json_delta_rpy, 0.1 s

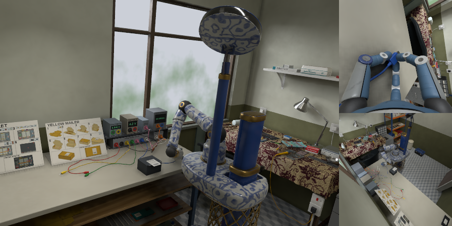R 417 -57 22, 45 -77 -46, -63 -63 45, 14, tips 0 -18 146, 8 5 143, -14 10 145. Base. Camera -876 1141 818, 75 -61 -26, -61 -79 9

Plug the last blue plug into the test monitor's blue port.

{"arm": {"position": {"x": 0.1, "y": 0.1, "z": 4.0}, "grip": 0.00}}
